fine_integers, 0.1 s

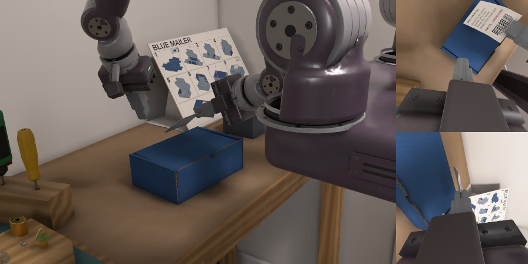R 431 -12 1019, 91 0 -42, 42 -1 91, 0. L 477 118 1046, 16 -42 -89, -88 -46 6, 0. Base. Camera -181 642 1300, 65 -68 -35, -73 -68 -5
43084,-1243,101851,15298,15178,9750,26,47746,11850,104560,24070,-14341,5176,0,0,0,0

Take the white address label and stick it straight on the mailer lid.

42942,-1481,100063,15307,15183,9760,5,47547,8481,103368,22767,-16345,4853,0,2,6,1
